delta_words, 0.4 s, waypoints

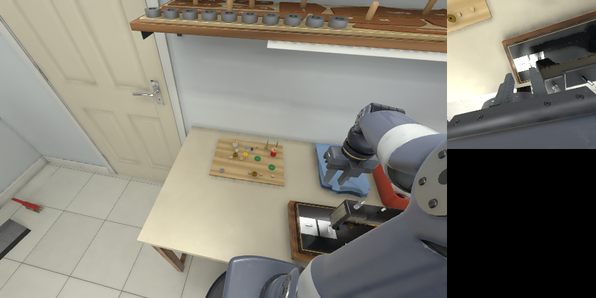R 337 483 308, 0 100 -2, 99 -1 -15, 30. Base. Camera 766, 0 74 67, 100 0 0

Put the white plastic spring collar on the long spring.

R left 82 down 63 away 109 tipaway 0
